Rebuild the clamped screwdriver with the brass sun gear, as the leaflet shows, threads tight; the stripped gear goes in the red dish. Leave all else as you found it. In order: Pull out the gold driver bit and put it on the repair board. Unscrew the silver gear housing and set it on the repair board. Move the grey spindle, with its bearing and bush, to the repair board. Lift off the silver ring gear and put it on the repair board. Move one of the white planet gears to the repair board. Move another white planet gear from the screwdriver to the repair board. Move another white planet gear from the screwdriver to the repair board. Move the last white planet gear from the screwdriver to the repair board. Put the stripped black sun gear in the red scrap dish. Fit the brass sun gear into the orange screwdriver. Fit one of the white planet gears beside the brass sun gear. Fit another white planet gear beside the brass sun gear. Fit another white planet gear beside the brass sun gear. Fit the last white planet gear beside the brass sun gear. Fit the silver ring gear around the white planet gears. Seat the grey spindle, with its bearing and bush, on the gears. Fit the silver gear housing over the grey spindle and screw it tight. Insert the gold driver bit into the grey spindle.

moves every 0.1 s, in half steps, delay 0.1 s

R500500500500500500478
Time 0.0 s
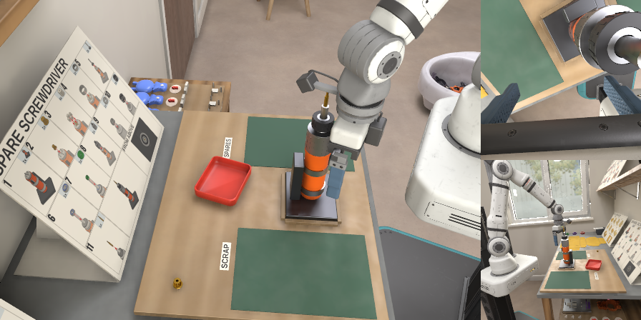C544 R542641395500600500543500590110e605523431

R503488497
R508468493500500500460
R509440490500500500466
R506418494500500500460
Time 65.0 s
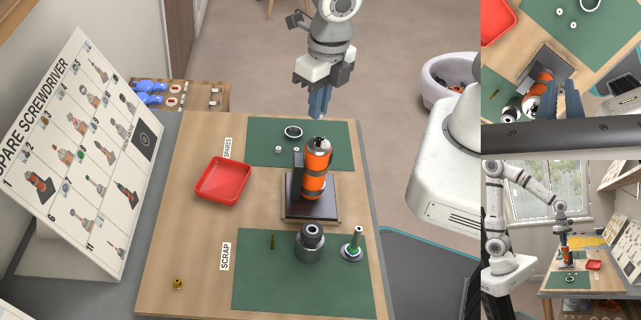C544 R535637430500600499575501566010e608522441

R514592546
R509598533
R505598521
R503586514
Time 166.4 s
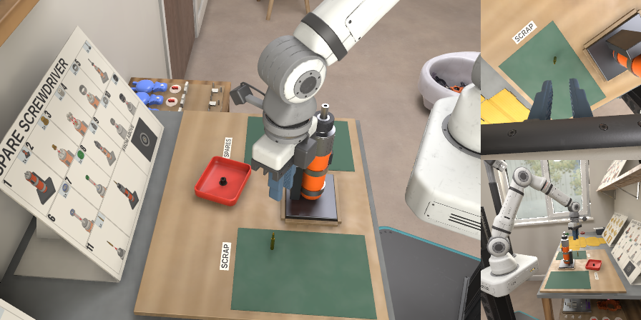C544 R514643383501600501551499586021e583534419

R496578495499444503500
R499554496500464500500
R500528500500484500500
hold
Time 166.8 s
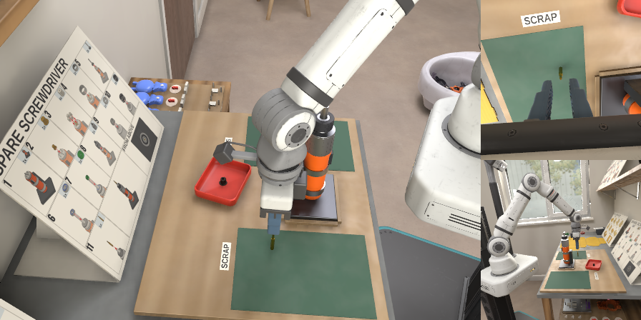C544 R513660381500600500509500600021e575540414

hold
R500498500500500500500
hold
R500494500500506500500
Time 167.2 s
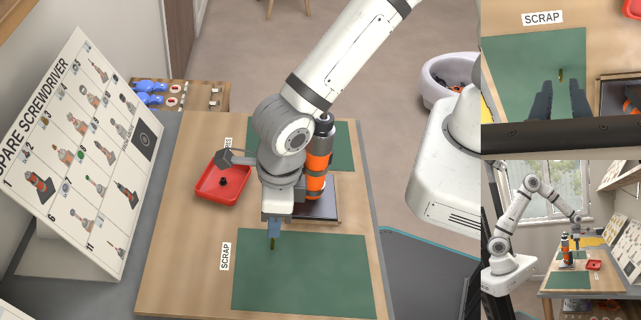C544 R513661381500600500507500600021e574541414

R503490501500514500500
R501500502500518500500
R501516502500520500500
R500534500500514500500
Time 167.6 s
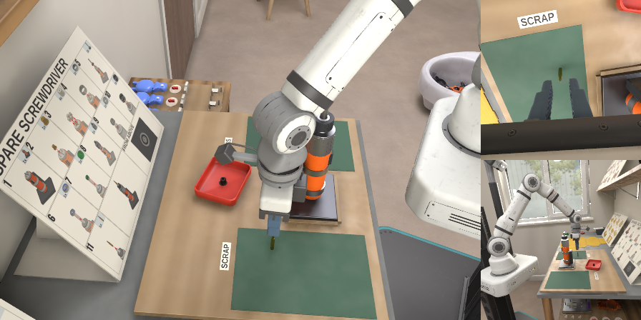C544 R513661381500600500517500599021e575540414

R500544500
R500542500
R500534500
R500522500
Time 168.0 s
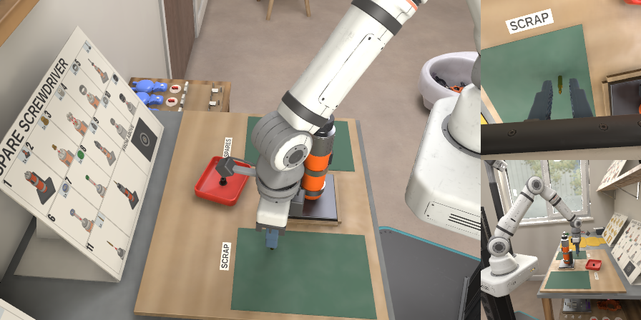C544 R513669381500600500521500598021e571544412

R500512500
R500504500
hold
R500500500500500500478
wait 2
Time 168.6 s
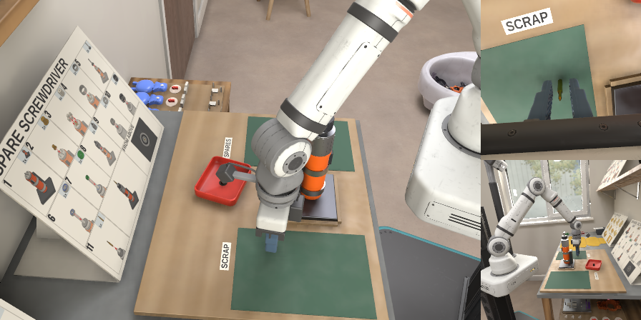C544 R513672381500600500521500598021e569546411

hold
hold
hold
hold
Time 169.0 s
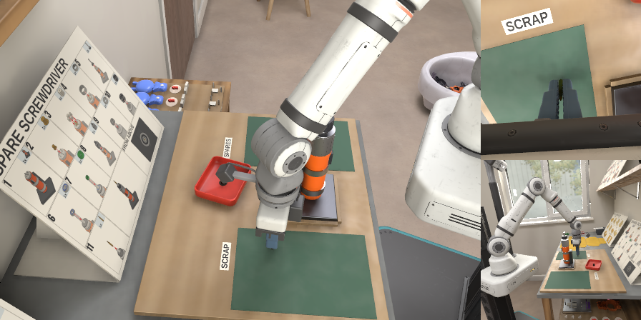C544 R513672381500600500521500598005e569546411

hold
R500484500
R500466500
R500450500
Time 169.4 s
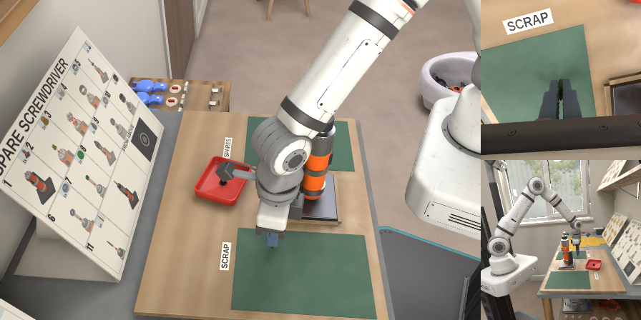C544 R513670381500600500521500598005e570545412

R502442499
R503426503500498500500
R505412509500496500500
R510406518500496500500
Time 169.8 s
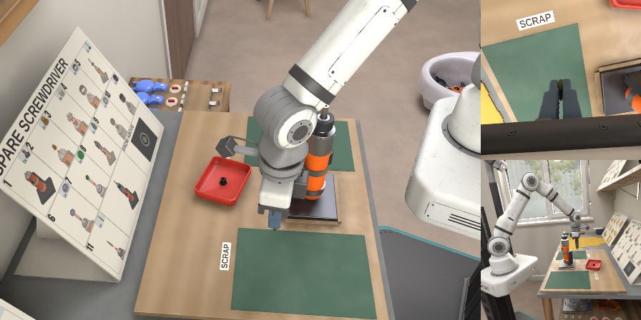C544 R513655382500600500520500598005e576539415

R517406526500496500500
R525406536499494498500
R528410543501492497500
R530416549502494499500
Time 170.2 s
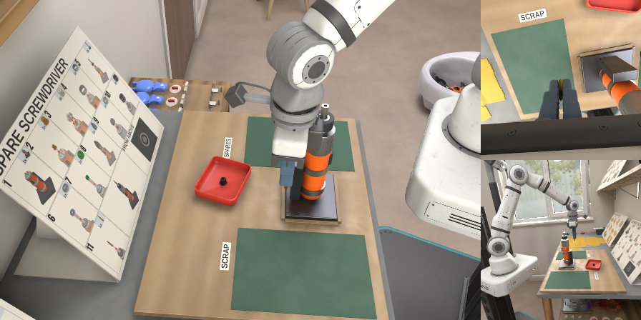C544 R518634388500600499516501599005e588530423

R533420552502494499500
R539424556500494500500
R541428562500494500500
R541438562502494499500
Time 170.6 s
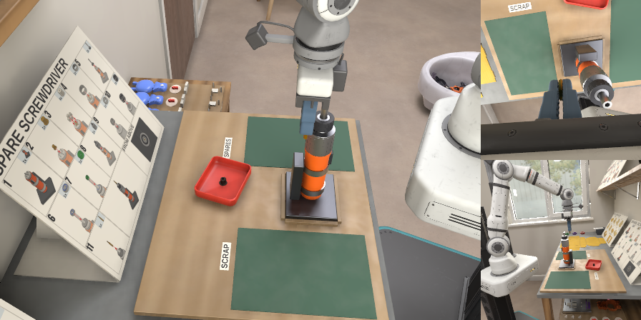C544 R526617400499600500512500599005e603524432

R538450559502496499500
R529470545
R519490529499498498500
R507510514
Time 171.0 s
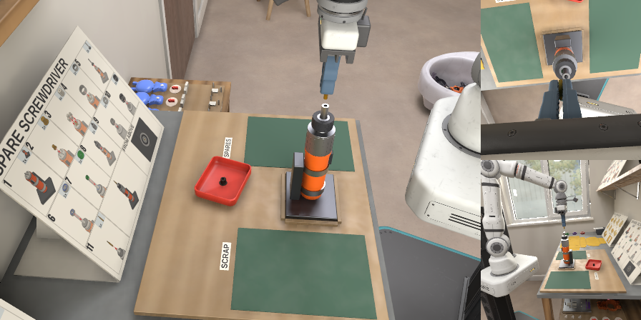C544 R533608411499600500509500600005e616521439

R501522504
R500518500
hold
hold
